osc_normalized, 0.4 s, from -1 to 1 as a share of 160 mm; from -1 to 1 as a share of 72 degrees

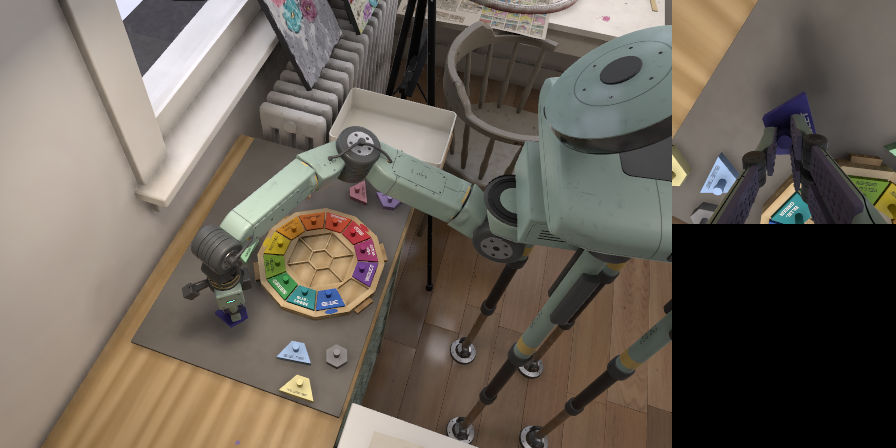R 777 234 98, 1 0 -100, 46 -89 0, 12. Base. Camera 492 725 1172, 8 -57 -82, -99 -16 2

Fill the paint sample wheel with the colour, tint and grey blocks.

[-0.334, -0.191, 0.011, 0.007, 0.003, 0.591, 1.00, 0.000, 0.000, 0.000]
